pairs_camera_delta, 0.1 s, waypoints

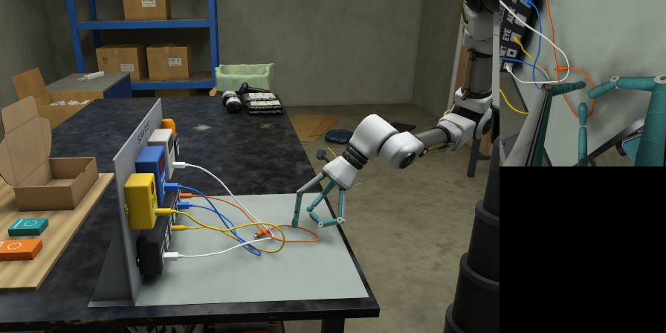R 116 144 1079, -62 76 21, 77 55 31, 9, tips 0 0 200, 14 8 146, -14 8 146. Camera 541, -2 -93 -36

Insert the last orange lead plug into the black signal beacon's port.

position x=-1 y=+8 z=+2 rotation rx=-0.1 ry=+0.3 rz=+0.3 grip=+1 thumb thumb_x=+0 thumb_y=+0 thumb_z=+0 index index_x=+0 index_y=+0 index_z=+0 middle middle_x=+0 middle_y=+0 middle_z=+0
